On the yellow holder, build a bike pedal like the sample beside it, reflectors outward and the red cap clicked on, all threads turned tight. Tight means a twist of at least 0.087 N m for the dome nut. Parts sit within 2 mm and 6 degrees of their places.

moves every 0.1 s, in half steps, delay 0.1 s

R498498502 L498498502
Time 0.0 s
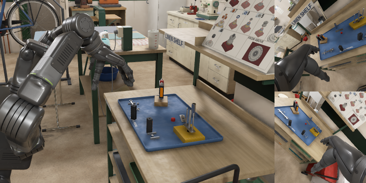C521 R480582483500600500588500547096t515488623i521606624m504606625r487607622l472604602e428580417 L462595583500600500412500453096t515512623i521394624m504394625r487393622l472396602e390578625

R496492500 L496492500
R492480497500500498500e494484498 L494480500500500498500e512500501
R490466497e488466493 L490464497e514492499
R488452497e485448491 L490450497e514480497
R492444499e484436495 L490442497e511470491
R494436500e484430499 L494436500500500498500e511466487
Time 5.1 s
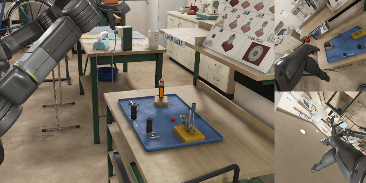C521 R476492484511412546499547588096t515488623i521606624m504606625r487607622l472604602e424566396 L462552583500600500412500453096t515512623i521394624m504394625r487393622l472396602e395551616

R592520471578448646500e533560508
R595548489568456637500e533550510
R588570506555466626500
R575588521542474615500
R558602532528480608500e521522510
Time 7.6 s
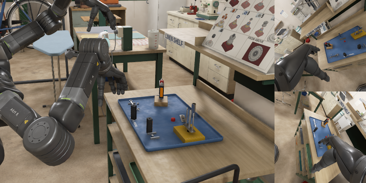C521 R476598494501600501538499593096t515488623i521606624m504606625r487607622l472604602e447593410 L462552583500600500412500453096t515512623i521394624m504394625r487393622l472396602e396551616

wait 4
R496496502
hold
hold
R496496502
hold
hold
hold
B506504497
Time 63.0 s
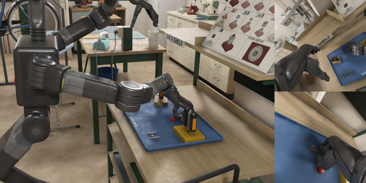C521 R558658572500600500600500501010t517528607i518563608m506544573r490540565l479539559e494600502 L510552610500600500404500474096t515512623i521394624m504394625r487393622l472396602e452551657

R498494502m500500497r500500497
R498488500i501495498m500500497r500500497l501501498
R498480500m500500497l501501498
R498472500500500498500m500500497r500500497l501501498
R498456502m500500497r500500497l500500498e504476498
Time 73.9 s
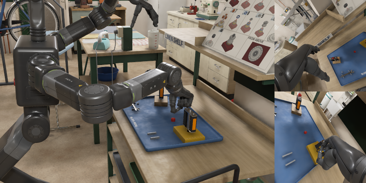C521 R545626525500600502559498581000t517535606i519556608m507544563r490541557l478541551e472586456 L510552610500600500404500474096t515512623i521394624m504394625r487393622l472396602e452551657

R565498493506448494500
R544514495504464494500
R520518497502480496500
R506510498500492498500
hold
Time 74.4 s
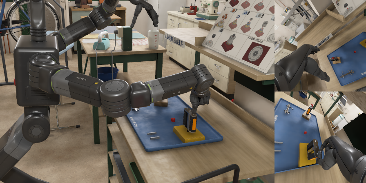C521 R560626524501600508524492597000t517535606i519556608m507545563r490542556l478542551e484589471 L510552610500600500404500474096t515512623i521394624m504394625r487393622l472396602e452551657

hold
hold
R498500502498500494500
R496504502497500492500
R496506500
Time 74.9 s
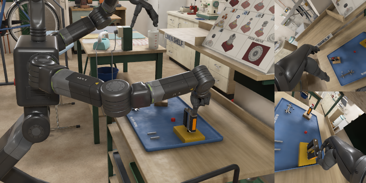C521 R560626524502600508523492597000t517535606i519556608m507545563r490542556l478542551e484589471 L510552610500600500404500474096t515512623i521394624m504394625r487393622l472396602e452551657

R496506500498500496500
R498506500500500498500
R498504502
R498502502
hold
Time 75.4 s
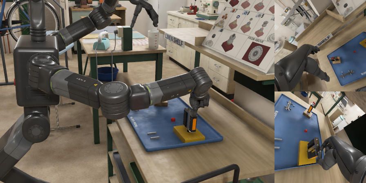C521 R560628524506600507523492597000t517536606i519556608m507545563r490542556l478542551e483590470 L510552610500600500404500474096t515512623i521394624m504394625r487393622l472396602e452551657

hold
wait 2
R498498500500508500500t501506497i501493496m500500501r500501500l501500501
R498498500500518500500t502508496i502491495e489492483
R496498500500528500500
R496498500500538500500t502509496
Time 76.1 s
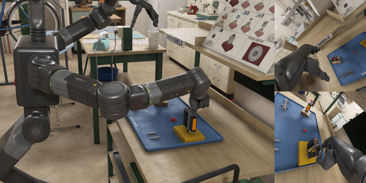C521 R560628523506600507528492596000t518536606i519556608m507545563r490542556l478542551e482590468 L510552610500600500404500474096t515512623i521394624m504394625r487393622l472396602e452551657

R496498500500560500500m500500499
R494498500500578500500l500500499
R494498500500588498500
R494500500500588498500
R494500502500592498500e496498496
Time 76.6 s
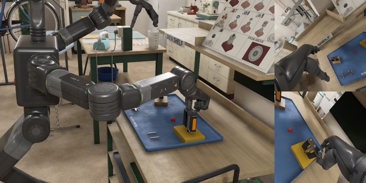C521 R560628523508600502575492566000t518536606i519556608m507545562r490543556l478542551e476587460 L510552610500600500404500474096t515512623i521394624m504394625r487393622l472396602e452551657

R494500502500594500500
R494500502500598500500
R494500502500598500500
R494498502500598498500
R496498504498598498500
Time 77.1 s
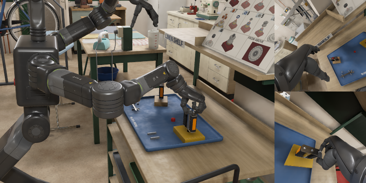C521 R559628522508600496600492495000t518536606i519556608m507545562r490543556l478542551e479587463 L510552610500600500404500474096t515512623i521394624m504394625r487393622l472396602e452551657

R496500504498598500500e550492580
R496498504498598500500
R496498504498572500500
R496498502498538500500
hold
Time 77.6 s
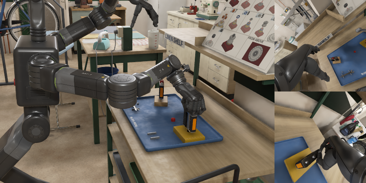C521 R558628522505600491573491432000t517536606i519556608m507545562r490543556l478542551e489586480 L510552610500600500404500474096t515512623i521394624m504394625r487393622l472396602e452551657

R498498502
hold
Rt502506498i501494497
Rt500501499i500498499
Rt500499500i500501500
R498498502t500498500i500502500
Rt500498500i500502500
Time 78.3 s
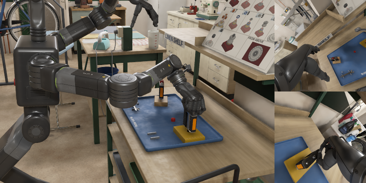C521 R558628522504600491572491431001t517535606i519557608m507545562r490543556l478542551e490586481 L510552610500600500404500474096t515512623i521394624m504394625r487393622l472396602e452551657

Rt501497501i500503500
Rt500497500
Rt500499500i499503500m500499503r500499502l500499501
Rm500499506r500497503l501497503
Rr500498506l500498504
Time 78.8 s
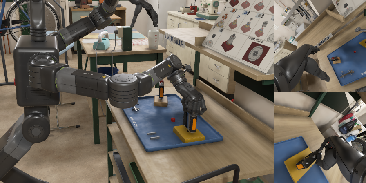C521 R558629522504600491572491431006t518532606i519561608m507544564r490542557l478542551e490586481 L510552610500600500404500474096t515512623i521394624m504394625r487393622l472396602e452551657

R498492502m500500506l501498506
R498482502m500500506r500500503
R498476502r500500502l501500504
R498480502m500500503r500500502l500500502
Rr500500502l500500502
